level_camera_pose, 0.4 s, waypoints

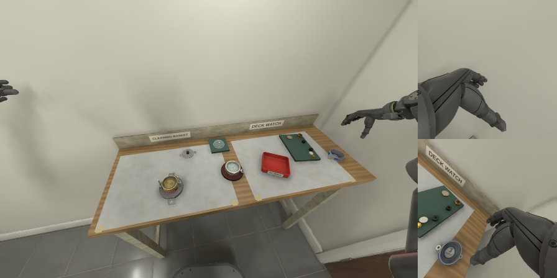R 611 377 454, 2 100 -2, -15 2 99, 75, tips 13 -5 105, 17 83 106, 4 84 106, -11 83 102, -23 83 88. L -515 152 348, 55 22 81, 83 -3 -56, 81, tips 13 10 103, 18 -89 104, 3 -90 105, -11 -90 102, -24 -88 86. Base. Camera 519, 0 69 72, 100 0 0
R653594363502600498485502599075t500500500i500500500m500500500r500500500l500500500 L371538337555522581583497444081t500500500i500500500m500500500r500500500l500500500 B500500500

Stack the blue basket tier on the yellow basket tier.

R649623355499600500488500599075r500501500l499500500
